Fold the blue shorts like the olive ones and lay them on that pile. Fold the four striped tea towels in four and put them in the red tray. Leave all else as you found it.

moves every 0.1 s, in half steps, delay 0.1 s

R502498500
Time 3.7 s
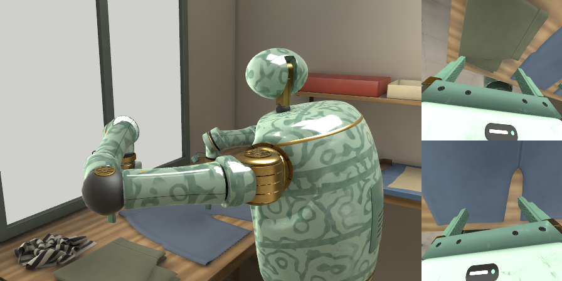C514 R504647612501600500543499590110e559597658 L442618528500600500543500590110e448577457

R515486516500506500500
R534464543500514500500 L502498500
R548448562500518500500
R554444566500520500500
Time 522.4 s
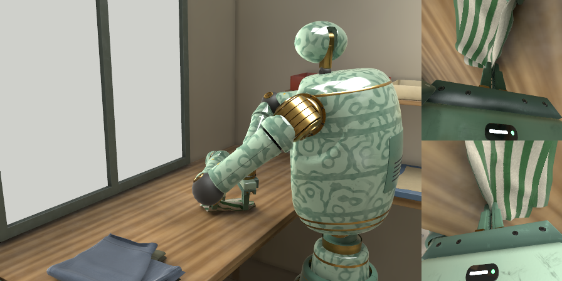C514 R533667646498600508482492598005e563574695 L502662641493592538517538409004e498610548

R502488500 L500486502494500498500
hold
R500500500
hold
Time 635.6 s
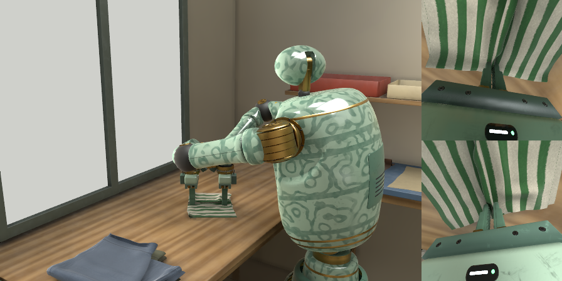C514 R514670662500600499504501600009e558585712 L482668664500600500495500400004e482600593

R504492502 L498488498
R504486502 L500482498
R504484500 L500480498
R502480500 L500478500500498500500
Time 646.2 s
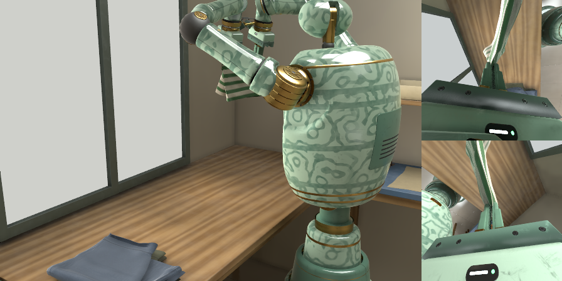C514 R547534679489596524461473588005e615486703 L517532666489596525539528412003e490500591

B505478424
B505479429
B504481436
B504484444
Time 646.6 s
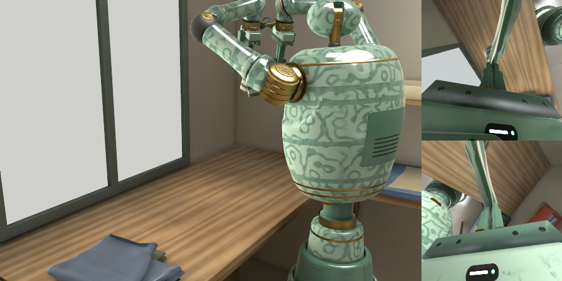C514 R572534698494596526482473595005e643486705 L540532691494596527519527406003e497500624

B503487454
B502491468
B501495483
B501498492
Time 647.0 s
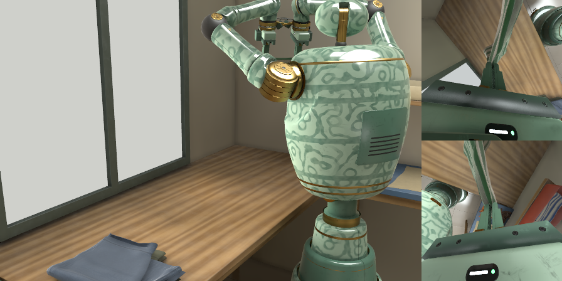C514 R589534706498596527495473596005e661487704 L557532704498596527506527404003e505500643

B503498488
B506495474
B509492459
B512490447
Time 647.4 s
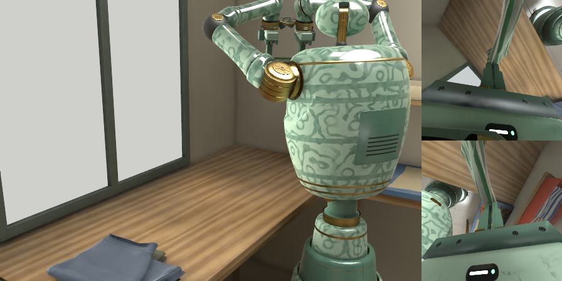C514 R593534708500596527499473596005e666486703 L561532707500596528502528404003e507500650

B514488437
B515486430
B515485425
B516484423
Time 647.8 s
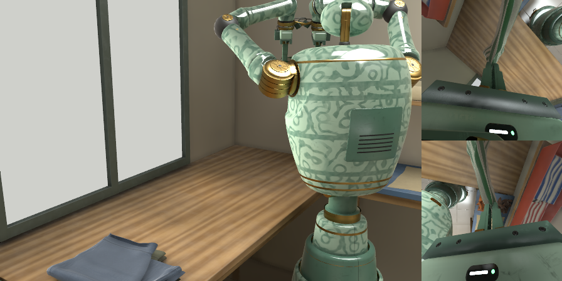C514 R614534717504596527516473595005e684486700 L582532723505596527485528405003e518500675

B516484425
B515485428
B513487435
B512489444
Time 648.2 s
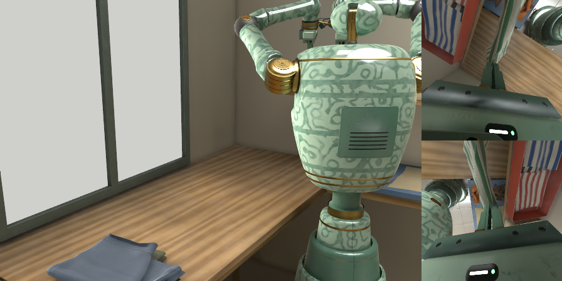C514 R642534724510596525537473589005e706487691 L612533735510596526464527411003e538500703

B510492456
B507494468
B504497482
hold
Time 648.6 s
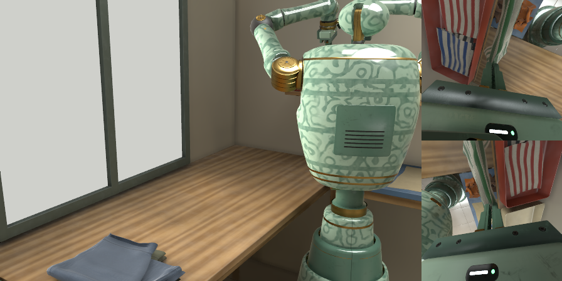C514 R659534724513596523548473583005e718487683 L631532740514596524452527417003e554500718

hold
hold
hold
hold
